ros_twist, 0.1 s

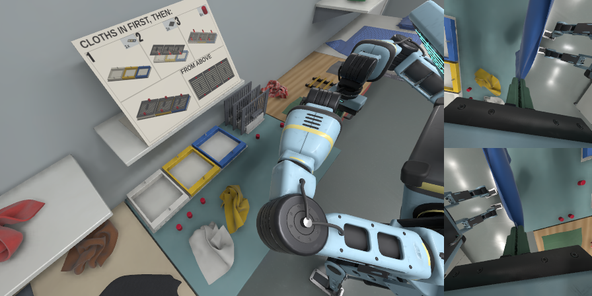R 398 -53 290, -1 0 -100, 100 -6 -1, 2. L 405 158 288, 0 1 -100, -100 0 0, 2. Base. Camera 282 596 821, 50 -42 -76, -71 -69 -9

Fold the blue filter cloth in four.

right_twist: {linear: {x: -0.011, y: -0.012, z: 0.036}, angular: {x: -0.02, y: -0.03, z: 0.18}}
right_gripper: {position: 0.000}
left_twist: {linear: {x: -0.048, y: 0.002, z: 0.037}, angular: {x: 0.00, y: 0.00, z: 0.00}}
left_gripper: {position: 0.001}
cmd_vel: {linear: {x: 0.000, y: 0.000}, angular: {z: 0.00}}
